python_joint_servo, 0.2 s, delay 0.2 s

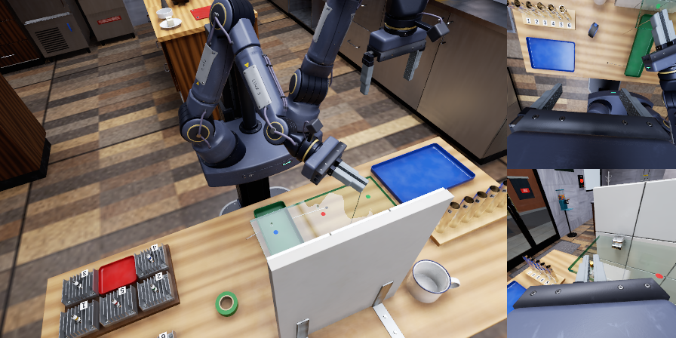R joints -81 48 -63 115 -21 -33 40, 536 77 1134, 85 47 -24, 49 -87 0, 7. L joints -16 5 4 75 -20 106 15, 381 232 1261, 0 0 -100, 0 -100 0, 110. Torso joints 532. Camera 879 -248 1673, -66 17 -73, 35 93 -10
right.servo_j([-1.417, 0.845, -1.099, 2.007, -0.360, -0.577, 0.691])
right.gripper.move(0.007)
left.servo_j([-0.273, 0.091, 0.065, 1.314, -0.348, 1.843, 0.263])
left.gripper.move(0.110)
torso.move(0.532)

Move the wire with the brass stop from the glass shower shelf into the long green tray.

right.servo_j([-1.453, 0.722, -1.102, 1.948, -0.439, -0.427, 0.688])
right.gripper.move(0.000)
